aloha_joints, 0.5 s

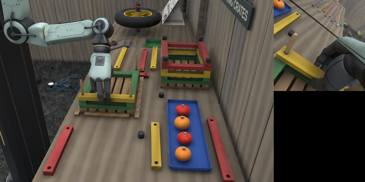R joints -18 -11 110 -37 -96 83, 432 -13 934, 1 1 -100, 34 -94 0, 25, tips 19 33 149, 31 77 150, 8 77 150, -14 52 67. Torso joints 837. Base. Camera 909 -758 1483, -36 78 -52, 91 42 0
[-0.315, -0.187, 1.925, -0.647, -1.675, 1.448, 0.21, 0.019, 0.033, 0.149, 0.031, 0.077, 0.150, 0.008, 0.077, 0.150, -0.014, 0.052, 0.067, 0.837, 0.000, 0.000, 0.000]

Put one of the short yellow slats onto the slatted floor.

[-0.308, -0.210, 1.989, -0.648, -1.638, 1.336, 0.26, 0.019, 0.030, 0.148, 0.031, 0.081, 0.150, 0.008, 0.081, 0.150, -0.014, 0.051, 0.067, 0.837, 0.000, 0.000, 0.000]
